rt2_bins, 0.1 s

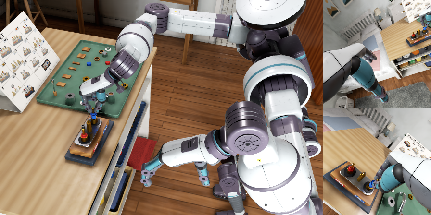R 779 208 983, 6 0 -100, 100 2 6, 0, tips 21 45 153, 25 68 155, 9 56 79. L 451 679 1229, 1 0 -100, -100 0 -1, 119, tips 21 14 152, 30 -130 154, 6 -130 154. Camera 505 1171 1927, 0 -73 -68, -100 -6 6

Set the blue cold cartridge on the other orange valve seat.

0 128 128 127 128 128 128 255 128 128 128 128 128 128 128 128 128 128 128 128 128 128 128 0 128 128 128 128 128 128 128 128 128
